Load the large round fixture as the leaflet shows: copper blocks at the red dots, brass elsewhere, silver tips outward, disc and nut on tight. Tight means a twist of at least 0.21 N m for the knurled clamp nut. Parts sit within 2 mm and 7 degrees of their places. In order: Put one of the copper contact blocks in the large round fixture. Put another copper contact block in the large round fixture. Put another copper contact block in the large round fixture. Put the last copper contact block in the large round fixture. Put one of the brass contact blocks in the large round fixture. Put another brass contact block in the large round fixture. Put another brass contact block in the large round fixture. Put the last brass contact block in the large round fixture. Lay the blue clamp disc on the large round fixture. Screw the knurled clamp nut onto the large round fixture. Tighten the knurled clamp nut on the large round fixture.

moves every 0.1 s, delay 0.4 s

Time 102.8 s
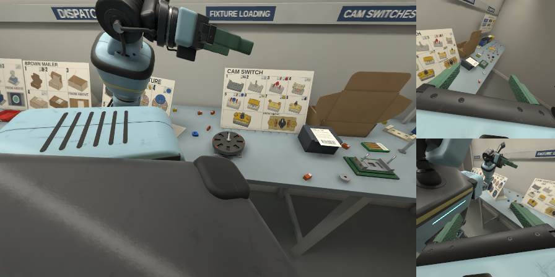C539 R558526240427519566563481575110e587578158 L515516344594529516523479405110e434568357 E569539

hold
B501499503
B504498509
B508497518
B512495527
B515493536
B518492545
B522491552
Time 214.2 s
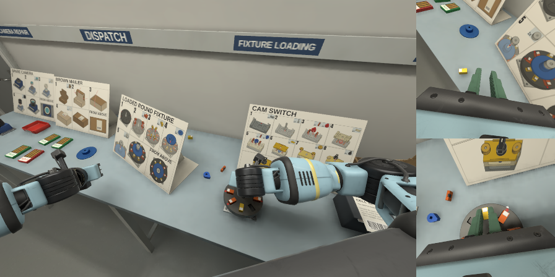C540 R536631339518582554594501467014e602578302 L384622346468562572592501540020e363564245 E488540

R500494500 L497501500501499500534
R501486501 L494501500501497500500
R507478504501498500500 L491502499501496501500
R515474508502497500500 L490502499501496501500
R523470512502498499500 L489503498501496501500
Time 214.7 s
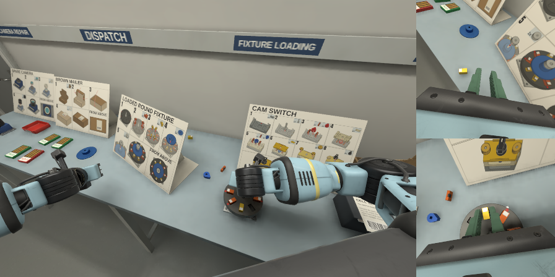C540 R536630339518582554594500467020e602578302 L384622346468562572592500540021e363564245 E488540

R530469515502498499500 L488503498502495500500
R533469516503499499500 L487504498502495500500
R535469516503500499500 L487504498501496501500
R536469515503500499500 L487505498501496501500
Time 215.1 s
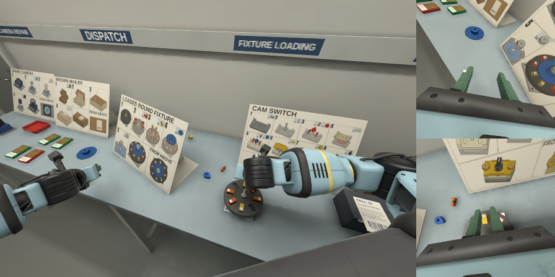C540 R541620341517581556595501470020e607574301 L380623346463560571589501545054e363565245 E488540

R536470514504501499500 L488505498501495500500
R536470514504501498500 L490506499501495500500
R537470513504501498500 L491506500501495501500
R538471513504502499500 L492507500501495501500
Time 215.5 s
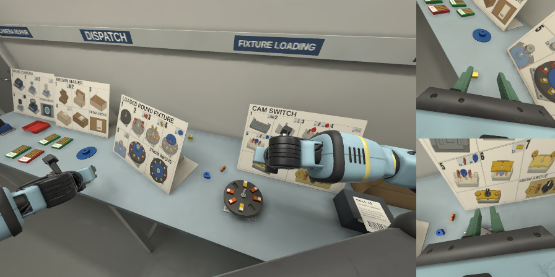C540 R556606348518578560596501471020e619564295 L374625345458558570586500551054e363566244 E488540

R537470512504501499500 L494506500501496501500
R537470511504500498500 L495507500501496501500
R536471511504500498500 L496506500501496501500
R530475509504500499500 L498505500501496501500
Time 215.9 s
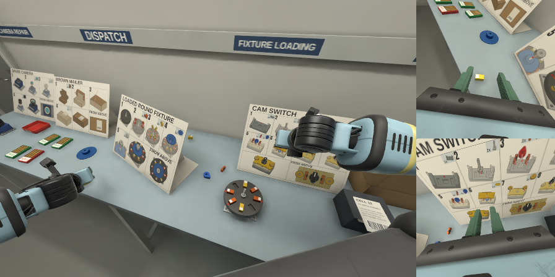C540 R572593353520574564595500469020e629556284 L370628344452557567582500558054e363568244 E488540

R522482506503499499500 L499504500501497500500
R512491504
R503497502501500500500
R500499500
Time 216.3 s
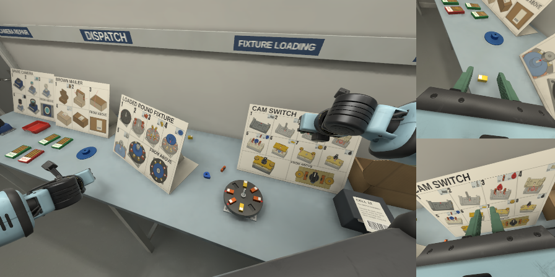C540 R588580358522570568595500469020e636551274 L368630344447555565578500563054e364570245 E488540

hold
L499500501500500501485
L497503503500499501500
L496508505
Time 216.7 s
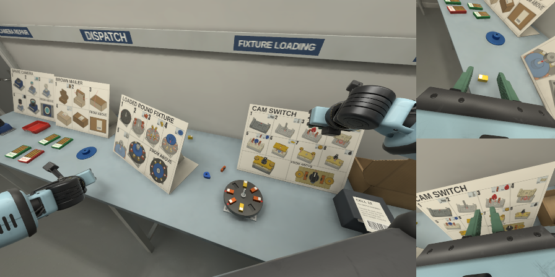C540 R593576359522568570595501470020e638550270 L367631344446555564577500564054e365571246 E488540

L496515505
L497520504
L498517502
L500512501
